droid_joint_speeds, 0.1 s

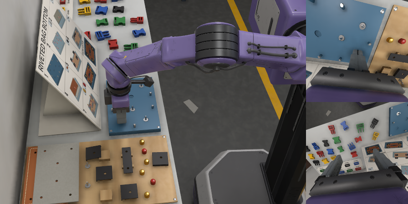R joints 141 12 12 71 7 -86 32, 597 -266 1104, 0 0 -100, 0 100 0, 94. L joints 114 16 35 82 -35 -61 61, 564 151 882, 0 0 -100, -7 100 0, 4. Torso joints 770. Base. Camera 511 1043 1848, -3 -70 -71, -100 4 1

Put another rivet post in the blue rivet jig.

[0.00, 0.00, 0.00, 0.00, 0.00, 0.00, 0.00, 0.00, 0.00, 0.00, 0.00, 0.00, 0.00, 0.00, 0.00, 0.84, 0.000, 0.000, 0.000, 0.00]
